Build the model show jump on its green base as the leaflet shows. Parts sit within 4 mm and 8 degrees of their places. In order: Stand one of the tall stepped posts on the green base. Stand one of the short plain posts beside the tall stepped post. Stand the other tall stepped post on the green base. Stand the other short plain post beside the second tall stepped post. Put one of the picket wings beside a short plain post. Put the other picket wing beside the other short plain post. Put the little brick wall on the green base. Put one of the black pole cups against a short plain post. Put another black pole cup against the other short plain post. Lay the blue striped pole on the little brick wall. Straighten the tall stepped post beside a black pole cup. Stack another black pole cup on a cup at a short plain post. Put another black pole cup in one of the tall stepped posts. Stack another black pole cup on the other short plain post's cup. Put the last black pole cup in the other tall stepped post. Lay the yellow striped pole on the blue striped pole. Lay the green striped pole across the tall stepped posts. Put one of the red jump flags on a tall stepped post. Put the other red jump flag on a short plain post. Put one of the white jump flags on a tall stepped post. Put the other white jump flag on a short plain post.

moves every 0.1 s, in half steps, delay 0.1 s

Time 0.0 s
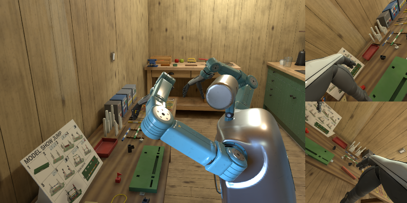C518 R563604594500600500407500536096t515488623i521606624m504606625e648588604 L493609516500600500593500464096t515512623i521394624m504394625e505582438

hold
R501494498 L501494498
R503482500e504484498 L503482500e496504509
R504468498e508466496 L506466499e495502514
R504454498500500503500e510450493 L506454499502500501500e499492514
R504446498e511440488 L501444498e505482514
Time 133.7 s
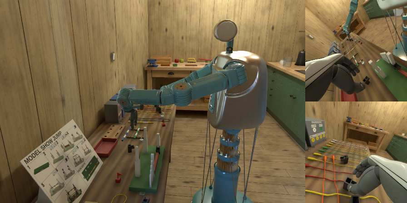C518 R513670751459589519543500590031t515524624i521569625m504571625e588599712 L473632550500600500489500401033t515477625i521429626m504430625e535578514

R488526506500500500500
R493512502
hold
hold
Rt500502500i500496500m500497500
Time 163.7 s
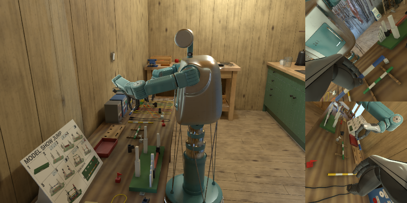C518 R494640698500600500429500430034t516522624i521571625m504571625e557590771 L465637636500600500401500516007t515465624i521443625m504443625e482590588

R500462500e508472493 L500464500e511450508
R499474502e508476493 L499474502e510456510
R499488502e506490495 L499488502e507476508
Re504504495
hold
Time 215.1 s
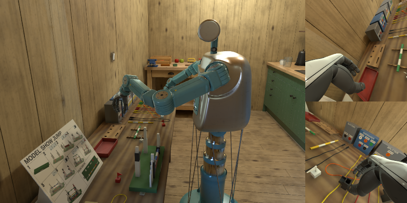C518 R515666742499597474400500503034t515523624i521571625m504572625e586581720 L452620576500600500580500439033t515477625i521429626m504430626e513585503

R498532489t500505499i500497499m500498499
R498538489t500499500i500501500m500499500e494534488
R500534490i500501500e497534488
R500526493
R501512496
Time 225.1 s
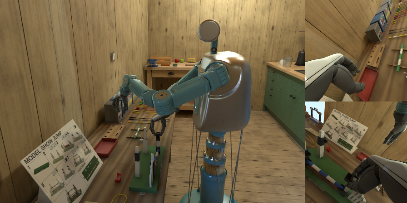C518 R507649553497597474400499508017t515530624i521562625m504562625e538608637 L452620576500600500580500439033t515477625i521429626m504430626e513585503

R500542500
R502532501
R502518501
R500508500
hold
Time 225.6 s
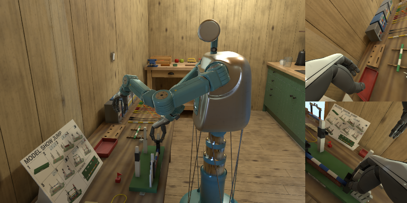C518 R507658554496597474400498508017t515530624i521562625m504562625e541611637 L452620576500600500580500439033t515477625i521429626m504430626e513585503

hold
Rt501513496i500492497m501495498
Rt501505499i500497499m500498499
Rt500499500i500501500m500501500
Rt500499500i500501500
Rt500498500i500502500m500502500
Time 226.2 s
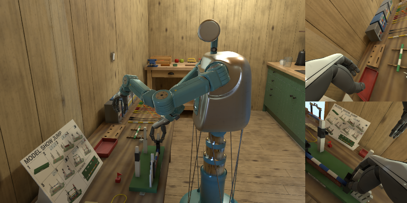C518 R507658553496597474400498508019t515529624i521563625m504562625e541611637 L452620576500600500580500439033t515477625i521429626m504430626e513585503

Rt500498500i500502500m500502500
Rt500495500i500505500m500506500
Ri500505500m500507500
Ri500504500
hold
Ri500501500
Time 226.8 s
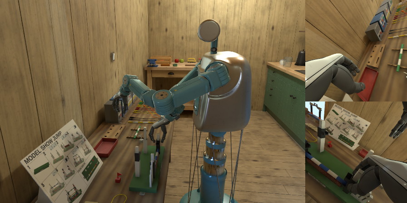C518 R507658553496597474400498508031t515523624i521569625m504570625e541611637 L452620576500600500580500439033t515477625i521429626m504430626e513585503

Ri500501500
hold
R500498500
hold
R500488503
R501476506
R499458504
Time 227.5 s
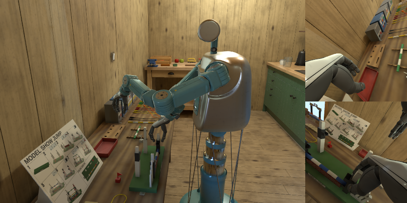C518 R507657554496597474400498508033t515523624i521570625m504571625e541610638 L452620576500600500580500439033t515477625i521429626m504430626e513585503

R499444502
R501432498e480474497
R501428498e478470496
R500440500
R500460500
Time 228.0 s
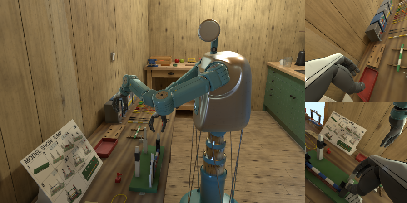C518 R507641554496597474400498508033t515523624i521571625m504571625e536605638 L452620576500600500580500439033t515477625i521429626m504430626e513585503

R500480500
R500492500
hold
hold
hold
B500497500
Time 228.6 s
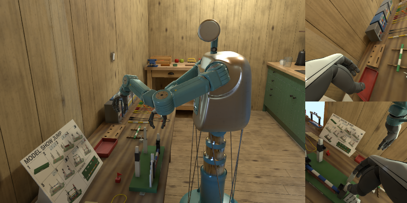C518 R507637554496597474400498508033t515523624i521571625m504571625e535604637 L452620576500600500580500439033t515477625i521429626m504430626e513585503

B501490500
B502482500
B503474500
B504467500
B504460500
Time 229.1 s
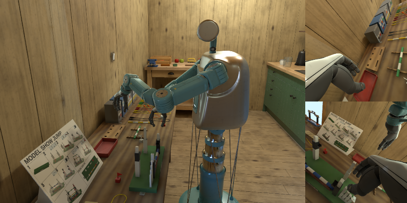C518 R508637563496597474400498508033t515523624i521571625m504571625e535604644 L453620585500600500580500439033t515477625i521429626m504430626e513585510

B505453500
B506448500
B506443500
B506439500
B507435500
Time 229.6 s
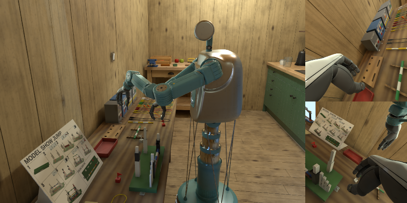C518 R508637591496597474400498508033t515523624i521571625m504571625e536604671 L453620612500600500580500439033t515477625i521429626m504430626e514585537

B507433500
B508431499
B508430499
B508429500
B507430500
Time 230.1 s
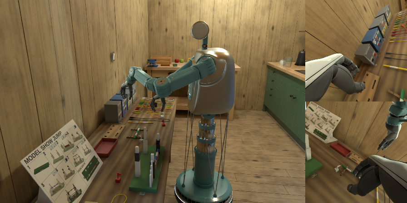C518 R509637629496597474400498508033t515523624i521571625m504571625e537604708 L454620651500600500579500439033t515477625i521429626m504430626e515585574

B507432500
B507435500
B507439500
B506443500
B505448500
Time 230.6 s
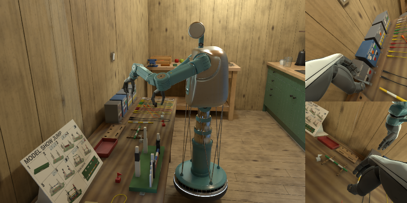C518 R510637665496597474400498508033t515523624i521571625m504571625e538604745 L455620687500600500579500439033t515477625i521429626m504430626e516585611

B505453500
B505459500
B504466500
B503473500
B502480500
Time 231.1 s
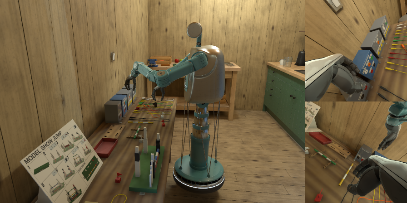C518 R511637689496597474400498508033t515523624i521571625m504571625e539604770 L456620710500600500579499439033t515477625i521429626m504430626e516585636

B501488500
hold
hold
hold
hold
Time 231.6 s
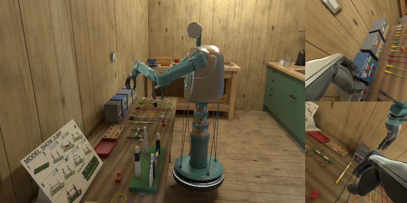C518 R511637692496597474400498508033t515523624i521571625m504571625e539604776 L456620714500600500579500439033t515477625i521429626m504430626e517585642

hold
hold
hold
R495502516500504500500e490490513 Lt500501500i500499500m500498500
R487502538503508500500e483480530
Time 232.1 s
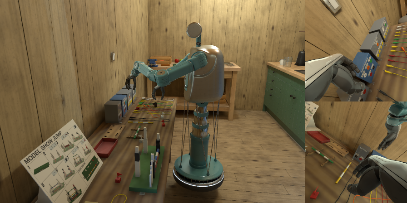C518 R511637693496597474400498508033t515523624i521571625m504571625e539604775 L456620714500600500579500439033t515477625i521429626m504429626e517585641

R475504564506512499500e485484546
R469504582506516499500e493494560
R466506597506518499500e499500569
R464506603507520498500e502498571
R462508601507520498500e504496568
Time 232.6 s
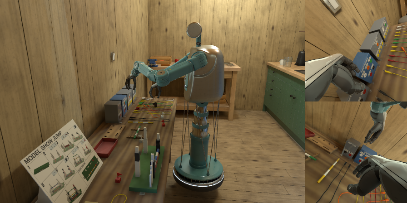C518 R504638713494598479402498521033t515523624i521571625m504571625e536601788 L456620714500600500579500439035t515478625i521428626m504428626e517585641

R462508601507520498500e507494568
R464508603507522498500e510492564
R464506603507522498500e511490563
R462506601507520498500e513488560
R461508603506520495500e515488556
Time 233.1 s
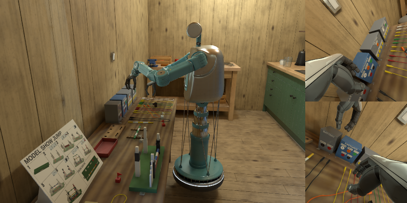C518 R494640740493599486408499539033t515523624i521571625m504571625e538599806 L456620714500600500579500439035t515478625i521428626m504428626e517585641

R461506603505520496500e517486555
R464508603507520498500e517486550 L502502501
R462506601507520498500e517484545 L510508513500504500500
R461506603506520495500e515484541 L520516527500506500500
R461506603505520496500e513484537 L534528548500512500500
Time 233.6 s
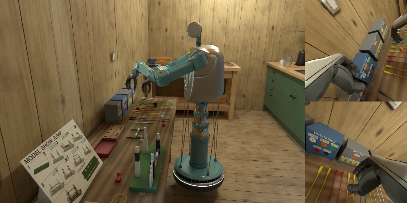C518 R483642768494600492417499555033t515523624i521571625m504571625e543596820 L457621716500600500578500438035t515478625i521428626m504428626e517585642

R464508603505522496500e515488531 L546538566500516500500
R462506601505520496500e515494524 L554546575500518500500
R462506601506520495500 L556548579500518500500
R464508598505520496500 L558550580500520500500
R466506589504518495500 L556546579500520500500
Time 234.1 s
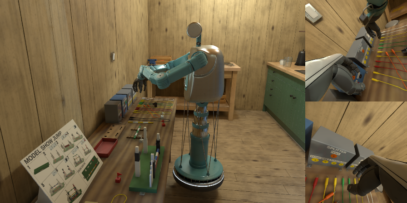C518 R473644795498600498429500570033t515523624i521571625m504571625e546593828 L470632734500600500568500427035t515478625i521428626m504428626e517591650

R474504568502514497500 L557548577500520500500
R484502545503508500500 L558548580502520501500
R493502522503504500500 L558548580500518500500
R497500508 L558546580500518500500
L558548580500520500500
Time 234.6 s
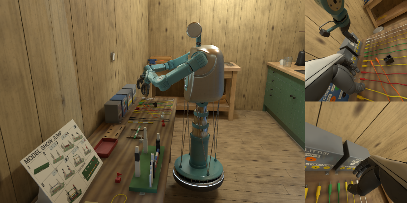C518 R469645809500600500435500576033t515523624i521571625m504571625e547591830 L485644755500600499555499416035t515478625i521428626m504428626e519599664

L556548579503520500500e515516561
L557548577502520501500
L556548576500518500500
L554550572500518500500e513496567
L547550565500516500500e505480561
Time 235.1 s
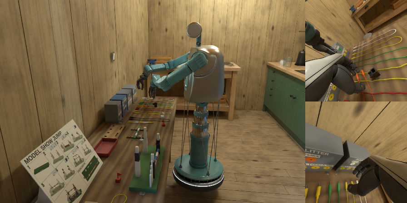C518 R469644808500600500435500576033t515523624i521571625m504571625e546591829 L500657776500600500539499408035t515478625i521428626m504428626e524603681

L529542544502510501500e508488546
L518532526e513502530
L507518510
L502506504500502500500
hold
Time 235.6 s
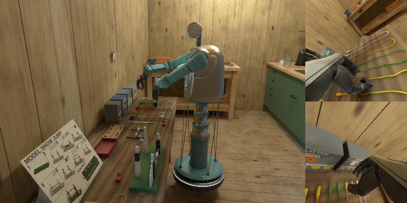C518 R469644808500600500435500576033t515523624i521571625m504571625e546591829 L506666785500600500533500406035t515478625i521428626m504428626e526601692

L500500500500500500500
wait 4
L500500497
hold
hold
hold
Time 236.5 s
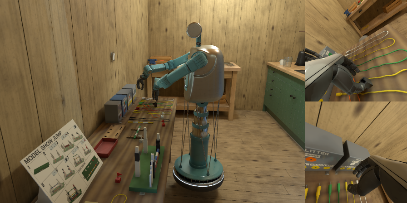C518 R469644808500600500435500576033t515523624i521571625m504571625e546591829 L506666784500600500533500405035t515478625i521428626m504428626e526601692

L500510497500502500500t500498500i500501500m500502500
L500520497
L500532497501502498500
L501538498
L501534498500502500500
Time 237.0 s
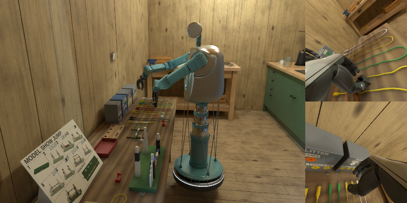C518 R469644808500600500435500576033t515523624i521571625m504571625e546591829 L506671784500600500531500405032t515477625i521429626m504429626e527603692

L500524500
L499512502
hold
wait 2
Lt500495500i500508500m500506500
hold
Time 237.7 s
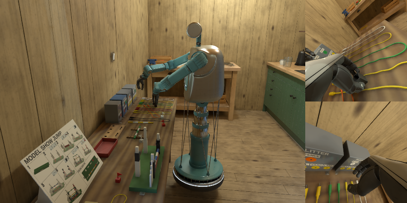C518 R469644808500600500435500576033t515523624i521571625m504571625e546591829 L506675784500600500531500405032t515476625i521429626m504429626e529605694

Lt500495500i500508499m500506500
Lt500495500i500508499m500506500
Lt500498500i500505500m500506500
Lt500499500i500501500m500501500
Lt500492498i499504498m500502499
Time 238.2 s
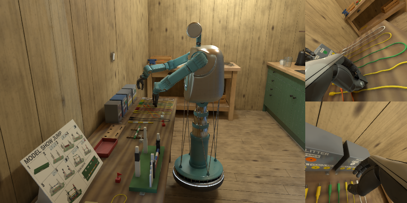C518 R469644808500600500435500576033t515523624i521571625m504571625e546591829 L506675784500600500531500405019t515472625i522439626m504438626e529605694

Lt501485496i499508497m500503498
Lt502481494i499511496m501505497
hold
L500492500t502482495i500513496m500507498
L500480500m500507498
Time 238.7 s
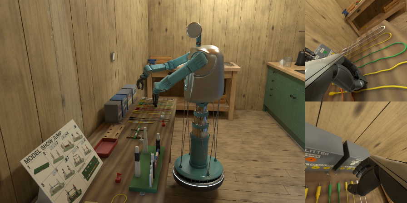C518 R469644808500600500435500576033t515523624i521571625m504571625e546591829 L506675784500600500531500405017t515470624i521439626m504438625e529605694

L500468493
L499462482
L499458462
L498454439
L496450425
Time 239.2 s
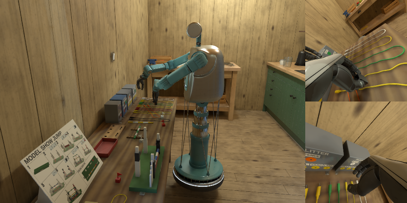C518 R469644808500600500435500576033t515523624i521571625m504571625e546591830 L506667780500600500531500405017t515471625i522440626m504438626e525603687

L496450422e470478416
L498458436
L499470454
L500484473
L498492489
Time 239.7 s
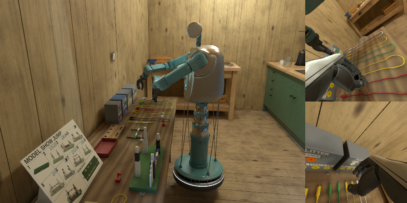C518 R469644808500600500435500576033t515523624i521571625m504571625e546591830 L505656763500600501531501405017t515471625i522440626m504438626e519599668

hold
hold
hold
B500502500
B500506500
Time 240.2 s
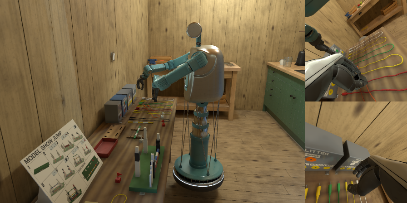C518 R469644808500600500435500576033t515523624i521571625m504571625e546591830 L505655761500600500531500405017t515471625i522440626m504438626e519599666

B499513500
B499520500
B499527500
B499533500
B498539501
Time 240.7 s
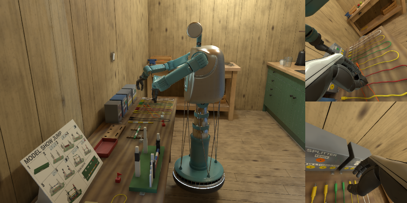C518 R468644800500600500435500576033t515523624i521571625m504571625e546591821 L504655753500600500530500405017t515471625i522440626m504438626e518599658

B498544501
B497549500
B497554500
B497559501
B497562501
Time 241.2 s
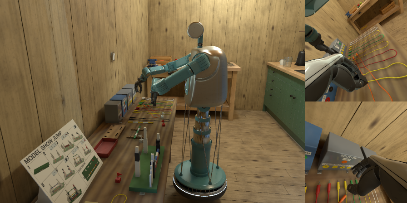C518 R466645775500600500435500576033t515523624i521571625m504571625e543591796 L502655728500600500531500405017t515471625i522440626m504438626e516599633

B497565500
B497568500
B497570501
B497571501
B497572501
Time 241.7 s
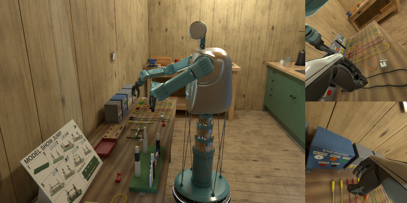C518 R462645738500600500435500576033t515523624i521571625m504571625e540591760 L499655691500600500531500405017t515471625i522440626m504438626e513599596

B497572500
B496571500
B496570501
B497568501
B497565501
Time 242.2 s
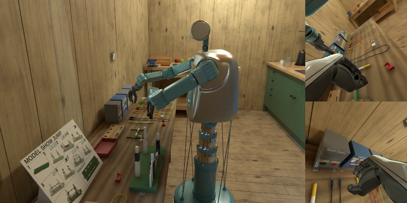C518 R459644699500600500435500576033t515523624i521571625m504571625e537591720 L496655652500600500531500405017t515471625i522440626m504438626e510599557

Lt503481494 B497562500
B497559500
B498555500
B498550501
B498544501
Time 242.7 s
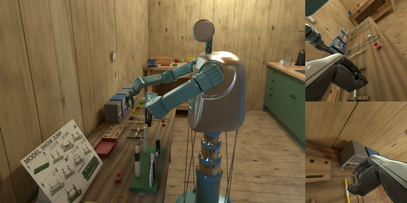C518 R456644665500600500435500576033t515523624i521571625m504571625e534591687 L493655618500600500531500405017t516471625i522439626m504438626e507599523

B498538500
B498533500
B499527500
B499520500
B499513500
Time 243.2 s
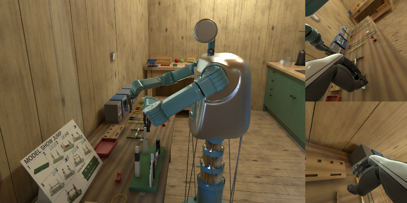C518 R454644645500600500435500576033t515523624i521571625m504571625e532591667 L491655598500600500531500405017t516471625i522439626m504438626e506599503

B500507500
hold
hold
hold
hold
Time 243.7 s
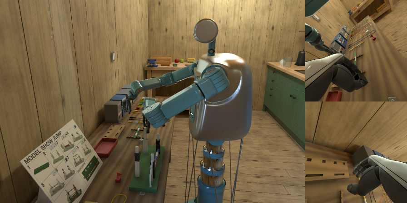C518 R454645641500600500435500576033t515523624i521571625m504571625e532591663 L491655594500600500531500405017t516471625i522439626m504438626e505599499

hold
hold
hold
L499490492500490500500
L498478479500480500500
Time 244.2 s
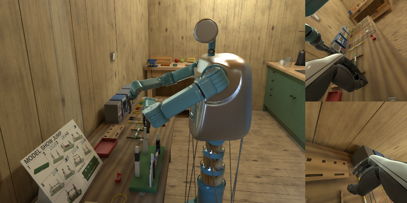C518 R454644641500600500435500576033t515523624i521571625m504571625e532591663 L491655594500600500532500405017t516471625i522439626m504438626e505599499

L499462464500466500500
L497450453500454500500
L495438444501444498500
L495432436501436498500
L496428432500434500500
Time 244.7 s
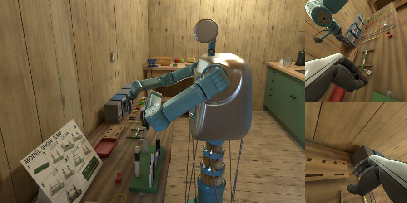C518 R454644641500600500435500576033t515523624i521571625m504571625e532591663 L490642583501600501566500425017t516471625i522439626m504438626e506599491

L496428432500432500500
L494430431500432500500e493486492
L495436429500434500500
L496456432500440500500
L497482438498450499500
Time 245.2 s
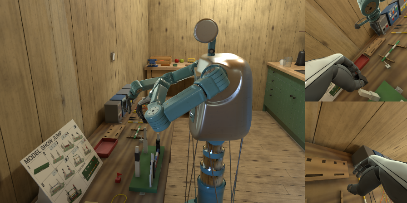C518 R454644641500600500435500576033t515523624i521571625m504571625e532591663 L489624564499600503597501476017t516471625i522439626m504438626e506597487

L497508460498468499500
L499522482497484500500
L501520496
L500508500
Lt501482494i498513495
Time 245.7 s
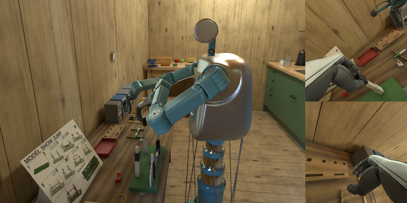C518 R454645641500600500435500576033t515523624i521571625m504571625e532591663 L488626557499600502600501496017t516471625i522439626m504438626e508600485

hold
hold
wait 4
L499502502498502499500
L499506502497508500500
L499510502496512499500
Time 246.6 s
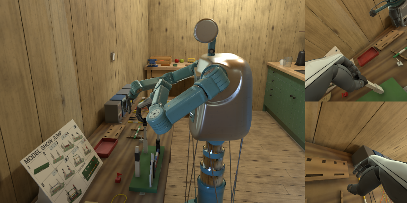C518 R454644641500600500435500576033t515523624i521571625m504571625e532591663 L488626557499600502600501496017t516471624i521440626m504439626e508600485

L500510500
L500508500
L500508500
L500510500
L500510500500502500500
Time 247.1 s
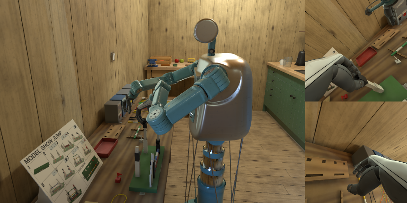C518 R454644641500600500435500576033t515523624i521571625m504571625e532591663 L488629557500600500600500490017t516471624i521440626m504439626e508600484

hold
L500502500
hold
hold
L500518500
L500536500e508508493
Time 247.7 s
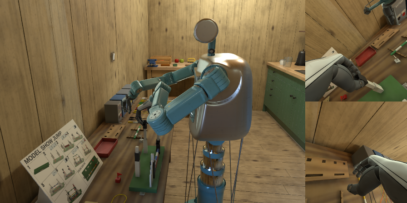C518 R454644641500600500435500576033t515523624i521571625m504571625e532591663 L488630557500600500599500489017t516471624i521440626m504439626e509600484

L501554498499498502500e512514491
L501560498
L501554498
L500542500
L500530500
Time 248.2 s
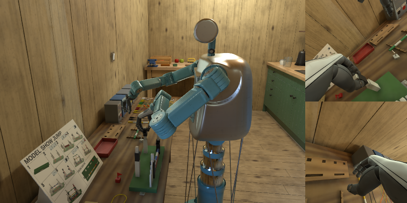C518 R454645641500600500435500576033t515523624i521571625m504571625e532591663 L488643557499600499600501490017t516471624i521440626m504439626e512604482

L500520500
L500510500
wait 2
Lt500491498i500506498m500503499
Lt501500500i500501500m500501500
Lt500501500i500499500m500499500
Lt500501500i500498500m500498500
